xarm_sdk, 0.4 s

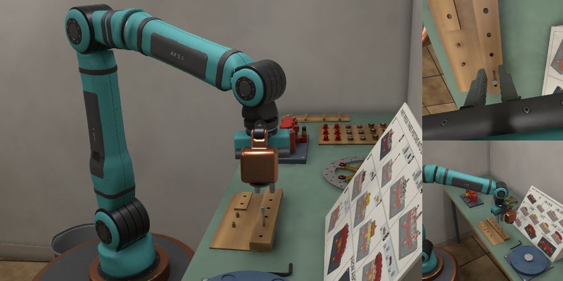R 522 -317 99, 0 1 -100, 100 -2 0, 20. Camera 550 -1178 505, -15 94 -32, 99 12 -9
arm.set_servo_cartesian([522.2, -316.8, 99.0, 180.0, -0.5, 88.9])
arm.set_gripper_position(151)

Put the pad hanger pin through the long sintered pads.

arm.set_servo_cartesian([516.8, -356.8, 94.9, 179.9, 0.0, 92.8])
